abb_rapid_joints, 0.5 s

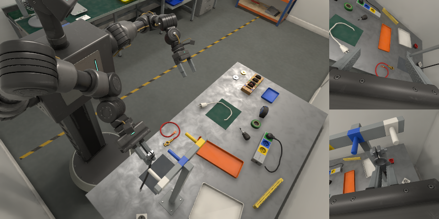R joints 139 -4 -126 125 -71 -24 42, 567 -92 444, 86 -10 -51, -11 -99 0, 12. L joints -43 65 68 142 -65 -8 -51, 394 460 339, 78 -22 -59, 1 -93 36, 110. Torso joints 820. Base. Camera 724 -302 1087, -30 51 -80, 80 60 8
T_ROB_R: MoveAbsJ [139.1,-4.5,-125.8,124.8,-70.6,-24.5,41.6], vmax, fine, tool0;
T_ROB_R: g_MoveTo 12.3;
T_ROB_L: MoveAbsJ [-42.6,64.8,67.6,142.0,-65.4,-7.9,-51.2], vmax, fine, tool0;
T_ROB_L: g_MoveTo 110.0;
Set_torso [819.7];
Set_base [0.0,0.0,0.0];

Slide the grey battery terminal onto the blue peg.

T_ROB_R: MoveAbsJ [137.9,-10.5,-123.6,115.5,-70.5,-20.3,39.1], vmax, fine, tool0;
T_ROB_R: g_MoveTo 0.0;
T_ROB_L: MoveAbsJ [-42.6,64.8,67.7,142.0,-65.4,-7.8,-51.1], vmax, fine, tool0;
